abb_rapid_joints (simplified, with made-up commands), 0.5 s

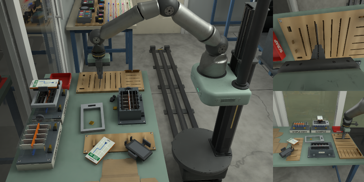R joints -14 46 -16 76 13 59 86, 663 49 898, 0 0 -100, -100 0 0, 2. Torso joints 487. Base. Camera 571 1276 1674, -7 -81 -58, -100 8 1
MoveAbsJ [-14.1,46.4,-15.9,76.1,13.4,59.3,86.3], v10, fine, tool0;
g_MoveTo 1.7;
Set_torso [487.1];
Set_base [0.0,0.0,0.0];

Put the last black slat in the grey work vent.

MoveAbsJ [-24.1,39.6,-16.5,83.1,12.1,59.1,95.1], v300, fine, tool0;
g_MoveTo 0.0;
